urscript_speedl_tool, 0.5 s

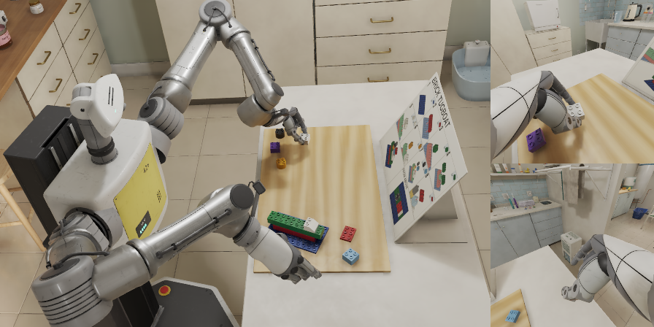R 23 965 717, 48 82 30, 53 0 -85, 33, tips 13 17 134, 16 85 135, 7 47 80, -11 43 71. L 56 1145 1346, 47 87 -16, -31 0 -95, 14, tips 15 -28 134, 16 -69 135, 7 -47 70, -11 -45 62. Camera 1216, -8 68 73, 99 11 0

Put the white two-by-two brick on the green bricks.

speedl(in_tool([0.000, 0.001, 0.001, 0.00, 0.00, 0.00]), a=5) # right
rq_move(174) # right
set_thumb([0.000, 0.000, 0.000]) # right
set_index([0.000, 0.000, 0.000]) # right
set_middle([0.000, 0.000, 0.000]) # right
set_ring([0.000, 0.000, 0.000]) # right
speedl(in_tool([0.092, 0.209, -0.007, -0.06, -0.01, 0.08]), a=5) # left
rq_move(254) # left
set_thumb([0.000, 0.000, 0.000]) # left
set_index([0.000, 0.000, 0.000]) # left
set_middle([0.000, -0.002, -0.002]) # left
set_ring([0.000, -0.002, -0.001]) # left
